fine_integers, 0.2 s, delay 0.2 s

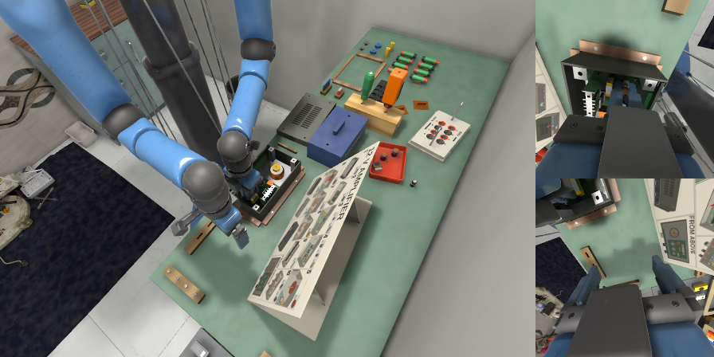R 446 -97 142, 0 0 -100, 96 28 0, 94. L 321 5 45, 0 0 -100, -92 -40 0, 12. Base. Camera 761 -100 780, -51 21 -83, 50 86 -9
44551,-9710,14185,18876,25079,-61,9363,32117,519,4503,-26267,17223,-50,1154,0,0,0

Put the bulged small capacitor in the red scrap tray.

44503,-9711,14232,18872,25075,-56,9363,32129,534,4795,-26265,17221,-36,29,-9,-12,0
